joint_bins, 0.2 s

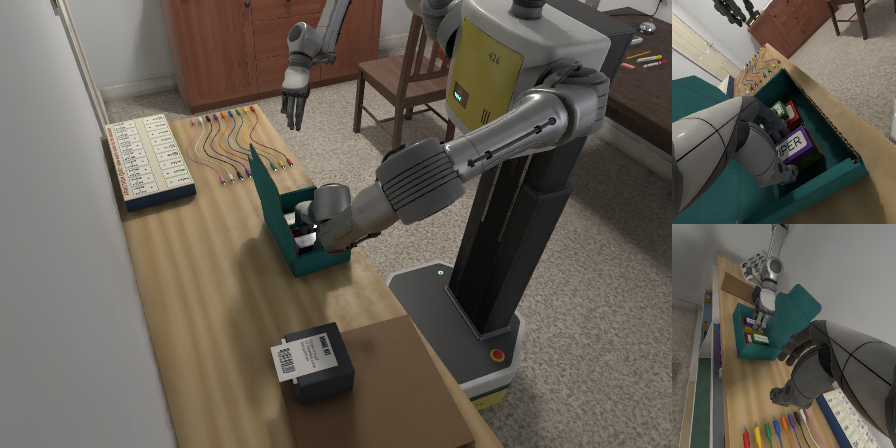R joints 61 102 -106 127 8 14 53, 449 -329 179, 13 22 -97, 49 83 26, 45, tips 14 20 134, 25 81 136, 7 81 135, -11 44 72. L joints 87 37 -127 101 -24 -4 100, 515 -5 44, 9 1 -100, -8 100 0, 48, tips 13 -18 134, 26 -82 135, 8 -82 135, -11 -45 64. Torso joints 757. Base. Camera 778 806 911, -27 -67 -69, -94 35 3

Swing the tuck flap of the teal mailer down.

128 128 128 128 128 128 128 112 128 128 128 128 128 128 128 128 128 128 128 128 131 129 127 130 129 128 129 117 128 126 128 128 128 128 127 128 128 128 129 132 128 128 128 128
